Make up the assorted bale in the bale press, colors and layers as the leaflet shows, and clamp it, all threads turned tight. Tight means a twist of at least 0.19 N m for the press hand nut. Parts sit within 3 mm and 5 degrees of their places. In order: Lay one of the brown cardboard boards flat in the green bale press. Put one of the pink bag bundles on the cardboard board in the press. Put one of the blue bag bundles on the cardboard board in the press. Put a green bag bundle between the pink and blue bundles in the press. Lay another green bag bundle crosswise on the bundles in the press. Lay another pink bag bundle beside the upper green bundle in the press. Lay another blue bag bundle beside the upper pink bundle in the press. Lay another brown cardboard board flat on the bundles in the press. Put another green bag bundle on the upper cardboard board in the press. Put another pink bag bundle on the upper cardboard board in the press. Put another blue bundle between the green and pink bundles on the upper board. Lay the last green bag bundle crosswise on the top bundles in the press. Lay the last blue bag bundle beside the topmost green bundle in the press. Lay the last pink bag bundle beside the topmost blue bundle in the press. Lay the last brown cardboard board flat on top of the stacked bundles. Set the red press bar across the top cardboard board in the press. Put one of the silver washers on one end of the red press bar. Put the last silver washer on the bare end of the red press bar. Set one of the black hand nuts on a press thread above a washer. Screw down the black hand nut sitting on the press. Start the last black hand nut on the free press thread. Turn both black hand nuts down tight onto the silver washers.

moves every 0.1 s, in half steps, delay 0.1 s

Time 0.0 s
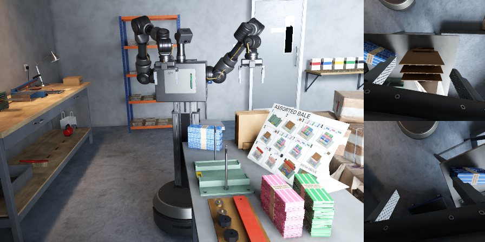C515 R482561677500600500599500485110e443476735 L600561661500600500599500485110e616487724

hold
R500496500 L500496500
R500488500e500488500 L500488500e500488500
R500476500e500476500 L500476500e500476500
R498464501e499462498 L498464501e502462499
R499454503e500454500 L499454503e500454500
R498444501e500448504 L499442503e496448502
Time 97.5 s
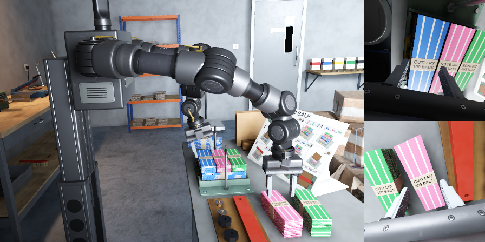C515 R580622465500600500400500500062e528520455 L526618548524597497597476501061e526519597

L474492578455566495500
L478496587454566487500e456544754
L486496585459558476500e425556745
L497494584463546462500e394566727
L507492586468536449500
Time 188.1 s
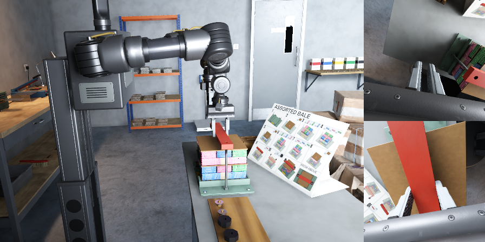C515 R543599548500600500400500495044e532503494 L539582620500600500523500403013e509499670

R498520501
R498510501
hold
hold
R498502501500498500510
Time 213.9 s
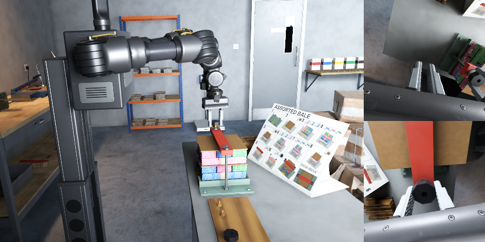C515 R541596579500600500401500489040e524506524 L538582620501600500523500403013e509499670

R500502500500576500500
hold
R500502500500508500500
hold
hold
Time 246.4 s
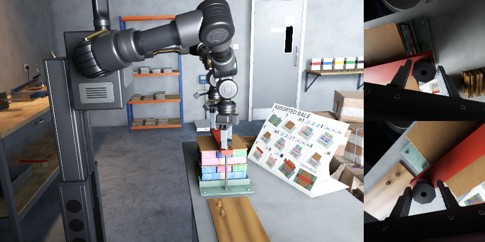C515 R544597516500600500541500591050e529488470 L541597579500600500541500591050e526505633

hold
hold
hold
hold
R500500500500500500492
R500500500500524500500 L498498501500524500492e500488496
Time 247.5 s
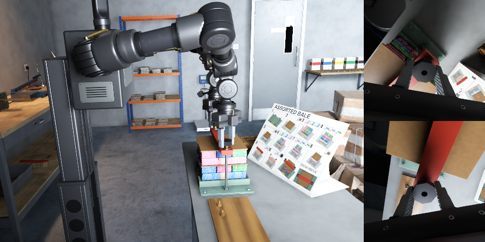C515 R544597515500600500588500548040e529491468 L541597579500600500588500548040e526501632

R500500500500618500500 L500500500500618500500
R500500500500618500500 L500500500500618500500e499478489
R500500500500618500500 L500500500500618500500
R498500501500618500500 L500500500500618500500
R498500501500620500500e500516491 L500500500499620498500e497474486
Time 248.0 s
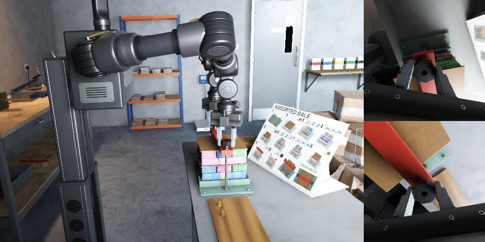C515 R544597515500600500589500454040e529497465 L541597579500600500588500453040e526496629

R498500501500618500500 L500500500499618498500
R498500501500618500500 L500500500500618500500
R498500501500618500500 L500500500500618500500
R498500501500618500500 L500500500500620500500
R498500501500620500500e500514496 L500500500500620500500e499494498
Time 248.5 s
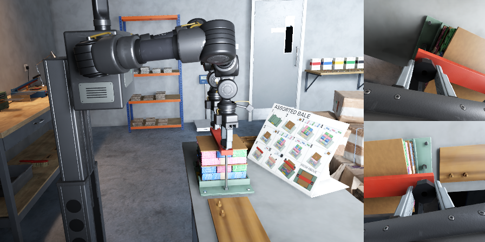C515 R544597515500600500511500401040e530502463 L541597579500600500511500401040e525491626

R498500501500620500500e500496500 L500500500500618500500
R498500501500620500500e499494503 L500500500500618500500e500498500
R498500501500618500500 L500500500500620500500
R498500501500618500500e501498502 L500500500500618500500e499500503
R498500501500618500500e500494504 L500500500500620500500e501506506
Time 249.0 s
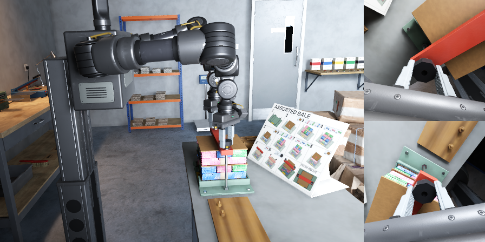C515 R544597515500600500423500436040e530503462 L541597579500600500423500436040e525489625

R499500503500618500500 L500500500500618500500
R499500503500618500500e501498502 L500500500500618500500e501502502
R499500503500620500500e501496506 L500500500500618500500
R499500503500618500500 L500500500500618500500e500498500
R499500503500620500500e500506500 L500500500500620500500e500500500
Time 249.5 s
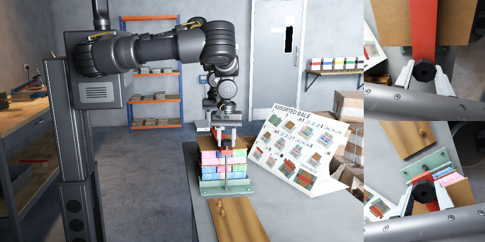C515 R544597515500600500404500528040e530502462 L541597579500600500404500528040e525489625

R501500502500618500500e500496500 L500500500500620500500
R501500502500618500500 L500500500500620500500
R501500502500596500500 L500500500500596500500
R501500502500554500500 L500498500500552500500
hold
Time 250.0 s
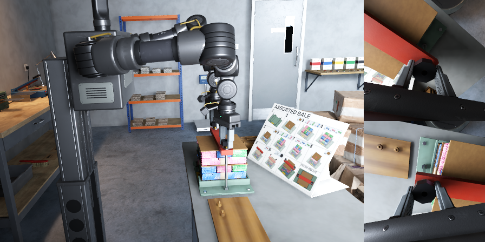C515 R544597515500600500462500592040e530504462 L541597579500600500462500593040e524487623

L500498500500502500500
hold
R501500502500500500510 L500498500500500500510
hold
hold
L498500501
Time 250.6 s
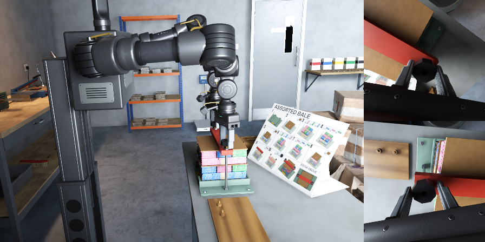C515 R545597516500600500465500594050e530504462 L541597579500600500465500594048e524487623

R499500498500492500500 L498500501500494500500
R499500498500456500500e500488504 L498500501500458500500
R499500498500416500500 L500500500500416500500
R498500501500390500500 L500500500500388500500
R498500501500382500500e499478507 L500502500500382500500
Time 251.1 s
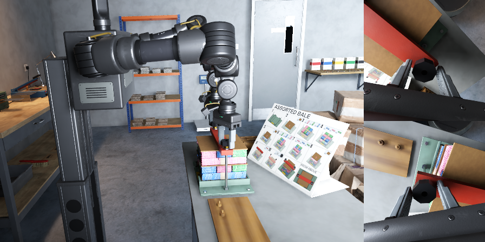C515 R545597515500600500442500581050e530502463 L541597579500600500442500582050e525488624

R499500503500380500500 L500500500500380500500
R500498500500382500500 L500500500500382500500
R500498500500382500500 L500500500500382500500
R500498500500382500500e498478510 L500500500500382500500e504520512
R500500500500380500500 L498500501500380500500
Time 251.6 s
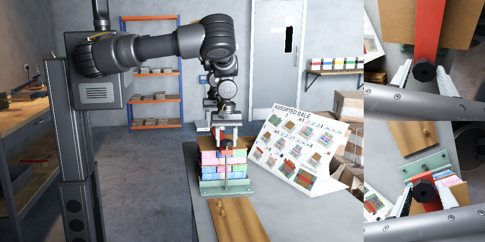C515 R544597515500600500400500498050e529498464 L541597579500600500400500498050e525494628

R500500500500380500500 L498500501500380500500
R500500500500380500500e498478510 L498500501500382500500
R500500500500382500500 L500500500500384500500
R500500500500382500500 L500500500500382500500
R500500500500382500500 L500500500500380500500e501518506
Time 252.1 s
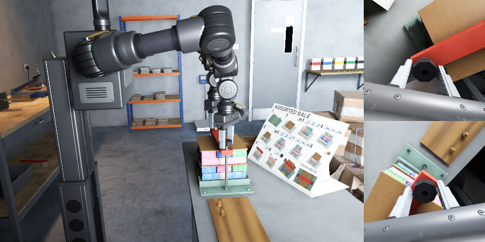C515 R544597515500600500447500415050e529493467 L541597579500600500446500416050e526500631

R500498500500382500500e499492503 L499500498500380500500
R498500501500382500500 L499500498500382500500e500502500
R499500498500382500500e500502496 L500500500500382500500e499500498
R499498498500382500500 L500498500500382500500
R500500500500382500500e499498498 L500500500500382500500e502500499
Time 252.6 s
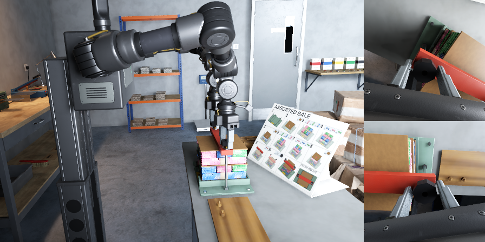C515 R544598515500600500541500409050e529491469 L541597579500600500541500409050e526503632

R500500500500388500500e500508496 L500500500500388500500e500496496
R500500500500426500500 L500498500500426500500
R500500500500466500500 L500500500500466500500
L500500500
hold
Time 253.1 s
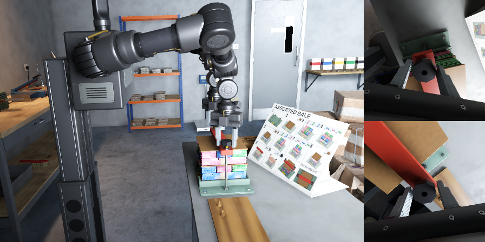C515 R544597515500600500591500459050e529492468 L541597579500600500591500459050e526503632

hold
R500498500500500500485 L498500501500500500485
hold
hold
hold
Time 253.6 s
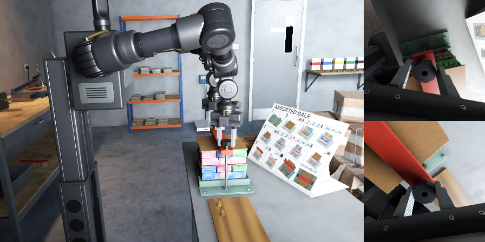C515 R545597515500600500591500459040e529492468 L541597579500600500591500459046e526503633

R497500499500500500492
hold
R497500499500524500500 L500498500500524500492
R499500498500566500500 L500500500500568500500
R497500499500602500500 L500500500500602500500e500478487
R497500499500618500500 L500500500500618500500
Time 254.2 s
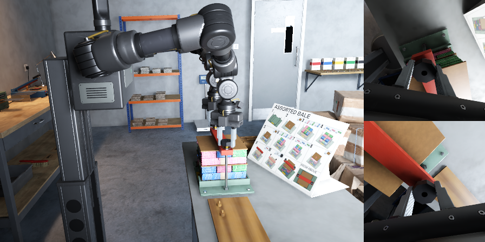C515 R545597515500600500583500444040e529493467 L541597579500600500583500444040e526502632

R497500499500622500500 L498500501500620500500
R497500499500624500500 L498500501502622499500
R498500501500624500500 L498498501502622499500
R498500501500622500500e499520489 L498498501500620500500e498474487
R498500501500622500500 L498498501500622500500
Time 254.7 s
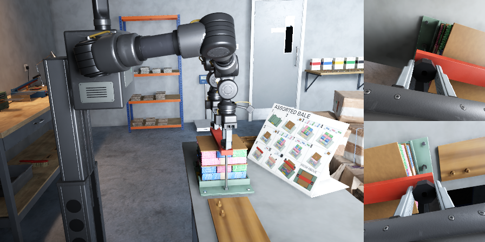C515 R545597515500600500500500400040e530498464 L541597579500600500499500400040e526497630

R496500502500622500500 L498498501500622500500
R496500502500622500500 L498498501500622500500e497474481
R496500502500620500500 L498498501500620500500
R497500504500620500500e501506502 L498498501500620500500
R499500503500620500500e500494504 L498498501500620500500e499492494
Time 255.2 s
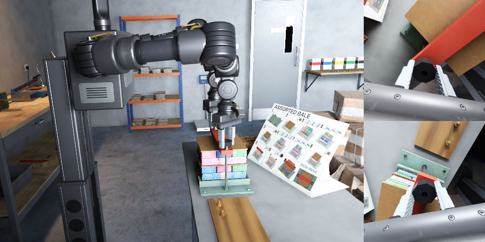C515 R545598515500600500415500447040e530503462 L541598579500600500415500447040e525491626

R499500503500620500500 L500498500499620498500
R499500503500620500500e501500502 L500500500500620500500e500504504
R499500503500596500500e500492504 L500498500500596500500
R499500503500556500500 L500498500500556500500
hold
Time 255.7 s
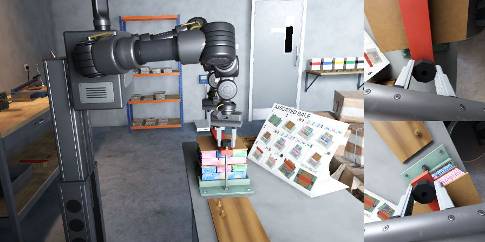C515 R544598515500600500407500538040e530503462 L541598579500600500407500538040e525490625

hold
hold
R501500502500504500516 L500498500499504498516
hold
hold
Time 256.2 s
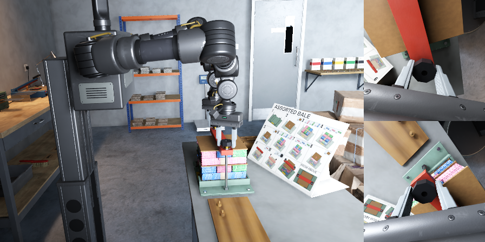C515 R544598515500600500411500545053e530502463 L541598579500600500411500545040e525489625

hold
L498500501
hold
R498484501 L499486503
R498458501 L501460502
R492436484500490500500 L492438515500490500500
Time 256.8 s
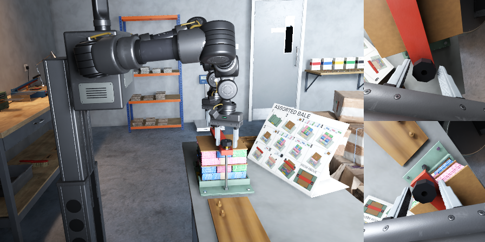C515 R544597515500600500411500546056e530502463 L541597579500600500411500546056e525489625

R480428454500472500500e477440449 L474428542501472502500
R466432423500452500500e464438422 L457432571501452502500
R458438407500440500500 L448440588500440500500
R456446397500434500500 L443446597500434500500
R456450399500434500500e437450404 L446450598500434500500
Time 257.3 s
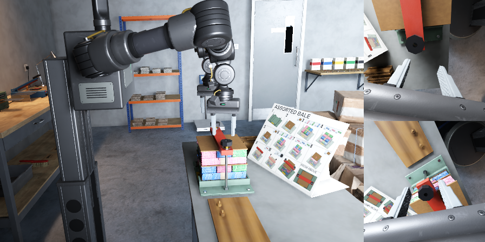C515 R539582503500600500402500521056e523489449 L534582590500600500402500521056e518478639

R464458413498444501500e441446426 L453458581500444500500
R472468434498458501500 L464468563501458502500
R482480460498474501500 L477480538501474502500
R492492479 L492492520
hold
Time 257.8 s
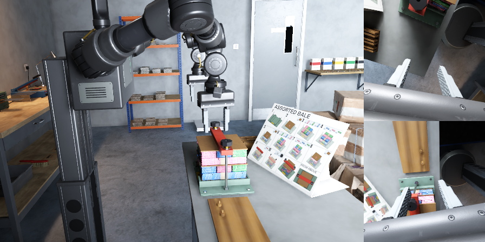C515 R531572485501600500402501480056e511480432 L524572608500600500402500480056e508472659

R503500501501500502500
hold
L498500501500500500500
hold
hold
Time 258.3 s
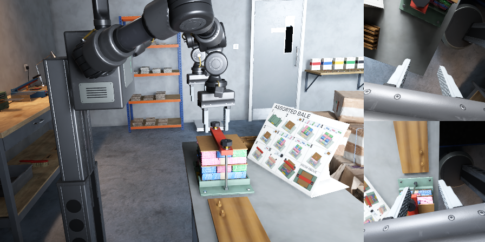C515 R531572484500600500402500478056e510480432 L524572609500600500402500479056e507472659

hold
hold
hold
hold
hold
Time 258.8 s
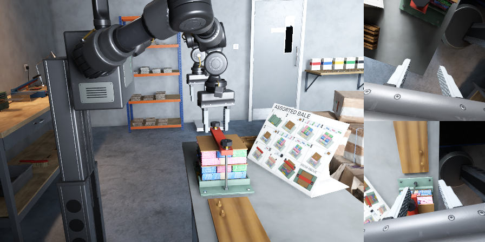C515 R531572484500600500402500478056e510480432 L524572609500600500402500478056e507472659

hold
hold
hold
hold
hold
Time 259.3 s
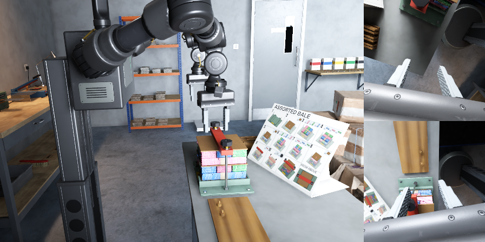C515 R531572484500600500402500478056e510480432 L524572609500600500402500478056e507472659

hold
hold
